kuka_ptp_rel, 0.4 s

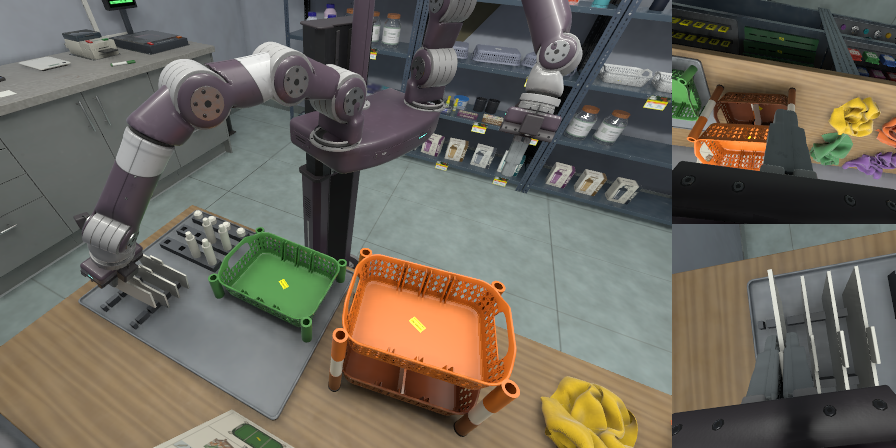R joints 91 66 13 62 -51 36 -73, -52 -745 113, -46 -22 -86, -41 91 -2, 8. L joints -19 3 30 100 28 36 -71, 415 -6 339, 13 -34 -93, 93 36 0, 0. Torso joints 832. Base. Camera 567 -671 680, -52 51 -68, 67 74 5

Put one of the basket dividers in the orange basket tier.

R: PTP_REL {A1 -7.45, A2 -21.89, A3 8.10, A4 19.42, A5 -7.56, A6 -4.37, A7 7.31}
R: GRIP(0.0)
L: PTP_REL {A1 -0.15, A2 0.00, A3 -0.05, A4 0.01, A5 -0.11, A6 -0.03, A7 0.23}
